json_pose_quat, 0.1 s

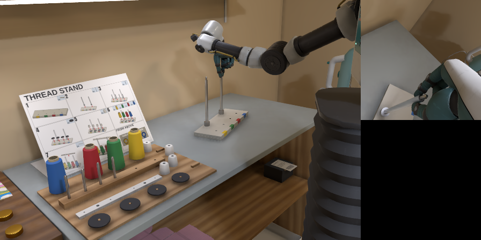R 507 -573 213, 0 0 -100, -31 -95 0, 0, tips 14 36 124, 18 57 126, 6 45 63, -10 43 56, -22 42 51. Base. Camera 232 861 523, 30 -89 -34, -95 -30 -5
{"arm": {"position": [0.507, -0.573, 0.213], "rotation": [0.001, 0.987, -0.158, 0.001], "gripper": 0.000, "thumb": [0.014, 0.036, 0.124], "index": [0.018, 0.057, 0.126], "middle": [0.006, 0.045, 0.063], "ring": [-0.010, 0.043, 0.056], "little": [-0.022, 0.042, 0.051]}, "base": [0.000, 0.000, 0.000]}

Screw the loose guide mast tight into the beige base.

{"arm": {"position": [0.508, -0.573, 0.213], "rotation": [0.001, 0.989, -0.146, 0.001], "thumb": [0.017, 0.042, 0.123], "index": [0.018, 0.051, 0.124], "little": [-0.021, 0.042, 0.051]}}
